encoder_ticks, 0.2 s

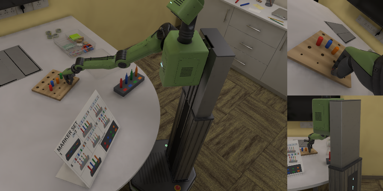R joints 38 20 37 -43 27, 642 -415 33, 0 0 -100, 83 -56 0, 0, tips 15 37 124, 17 52 126, 6 44 72, -10 41 64. Torso joints 759. Base. Camera 447 946 1247, -17 -69 -70, -98 16 8
2480,2275,2470,1562,2351,0,15,37,124,17,52,126,6,44,72,-10,41,64,759,0,0,2048

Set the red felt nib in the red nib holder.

2481,2274,2466,1563,2351,0,16,47,122,18,45,124,6,44,69,-10,41,61,759,0,0,2048
